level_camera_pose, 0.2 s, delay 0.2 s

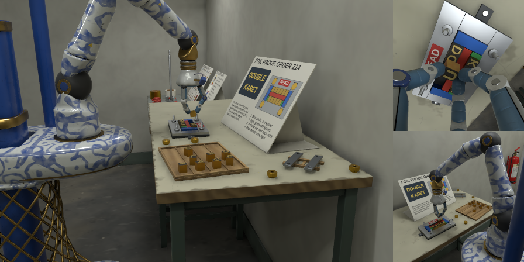R -31 274 1302, 0 100 -2, -100 0 -8, 14, tips 0 -29 146, 7 4 146, -7 4 147. Base. Camera 359, 0 26 96, 100 2 0
R492568576500600498400500492014t500500500i500500500m500500500 B500500500

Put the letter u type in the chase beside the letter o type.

R491573580500600499401500486000t500508497i497494497m502495498
